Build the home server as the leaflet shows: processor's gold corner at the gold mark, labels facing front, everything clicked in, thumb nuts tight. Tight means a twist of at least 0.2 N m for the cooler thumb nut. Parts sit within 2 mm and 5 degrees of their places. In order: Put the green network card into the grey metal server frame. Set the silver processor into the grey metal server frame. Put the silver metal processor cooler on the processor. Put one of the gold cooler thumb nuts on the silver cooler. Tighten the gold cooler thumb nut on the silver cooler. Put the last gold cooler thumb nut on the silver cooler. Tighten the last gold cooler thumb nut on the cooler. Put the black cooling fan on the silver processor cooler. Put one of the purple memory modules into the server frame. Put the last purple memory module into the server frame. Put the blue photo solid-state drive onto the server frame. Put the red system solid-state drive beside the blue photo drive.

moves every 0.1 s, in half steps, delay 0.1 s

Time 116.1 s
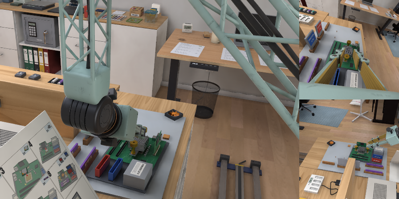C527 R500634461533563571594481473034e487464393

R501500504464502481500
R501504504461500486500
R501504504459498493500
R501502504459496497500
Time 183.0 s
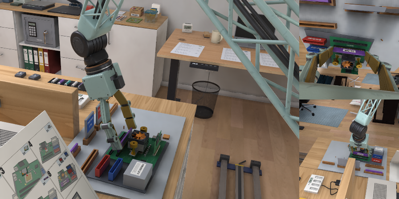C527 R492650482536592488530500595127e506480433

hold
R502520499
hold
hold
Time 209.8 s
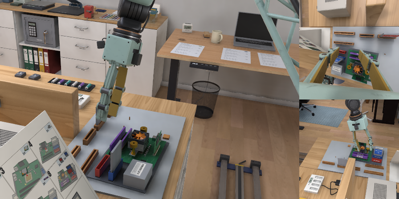C527 R478625480474593475526532591081e537458432

R487510591527506535500
R487508596530506532500
R486508600535506526500
R486510600539506520500
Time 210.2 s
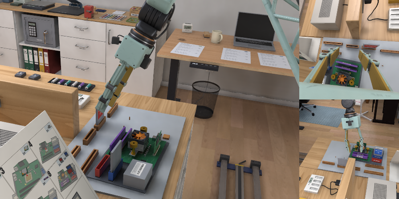C527 R475626499453588491522521595081e544461438

R485520590537504515500
R487528572530504508500
R490522544520504504500
hold
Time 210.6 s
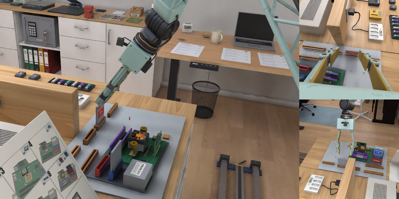C527 R472631516446584510522503597081e544466442

hold
hold
hold
hold
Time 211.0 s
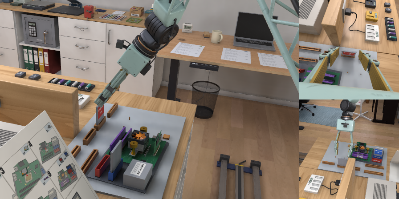C527 R471631517446583513523500597081e543465441

R492528503
R484552503
R483556506
R491534503
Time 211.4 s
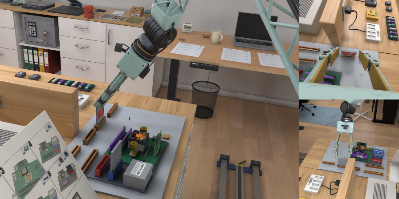C527 R469638517446583513523500597081e540471445

R496516501
R498510501500502500500
hold
hold
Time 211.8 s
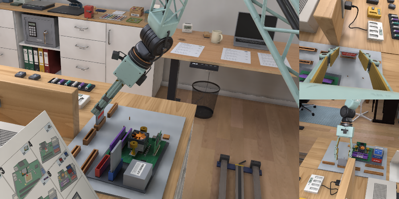C527 R468641518446583513524500597081e539472446

hold
R500500500500500500460
R500500500500500500460
R500500500500500500460
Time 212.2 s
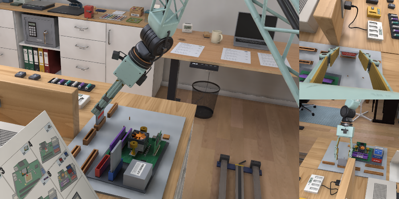C527 R468641518446583513524500597078e539472446

R500500500500500500460
R500500500500500500490
R498500501500500500490
R500500500500500500490
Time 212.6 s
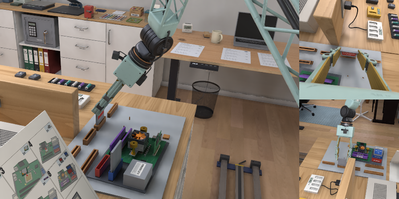C527 R468641518446583513524500597069e539472446

R500500500
hold
hold
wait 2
R500472500
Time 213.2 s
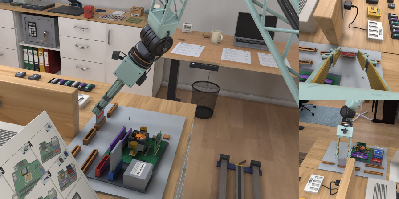C527 R468641518446583513524500597069e539472446

R500444500500498500500
R502432493502492499500
R501448485503484497500
R501468468507466495500
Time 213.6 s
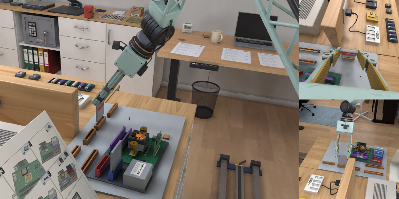C527 R469630516446583512519498598069e542465440

R503480454511446494500
R504492450513438494500
R505496447512436492500
R505496447512436492500
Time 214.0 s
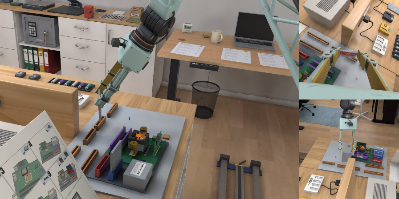C527 R469627506448586499478488597069e542463439

R505496447512436492500
R505496447510436492500
R503496448508436493500
R504496450508436493500
